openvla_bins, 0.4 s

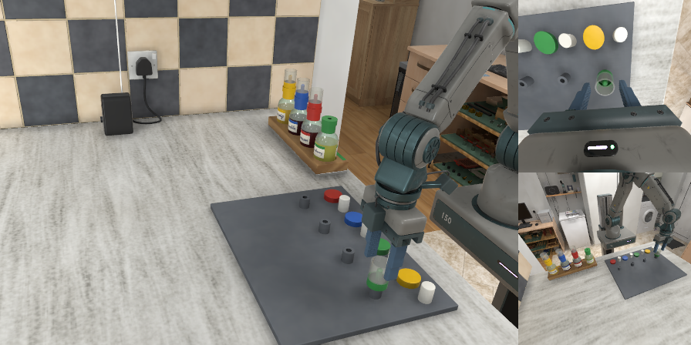R 205 149 840, -7 88 48, 33 47 -82, 53. Camera 603, 6 -88 -47

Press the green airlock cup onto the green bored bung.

127 139 134 128 128 128 123
